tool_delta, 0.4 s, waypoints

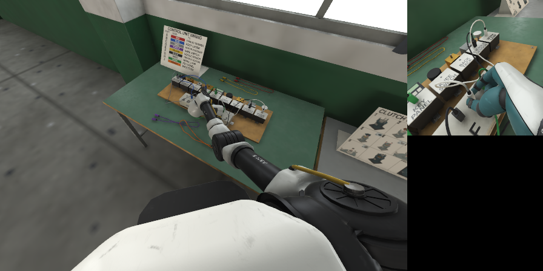R 91 650 619, 12 69 72, 98 4 -20, 1, tips 16 35 124, 16 58 126, 7 44 64, -10 42 57, -22 42 52. Base. Head -12 57. Camera 736, 0 85 53, 100 0 0

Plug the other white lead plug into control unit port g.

R500500500500499500512t499493500i499509500m499499511r500498508l501498506 B500500500
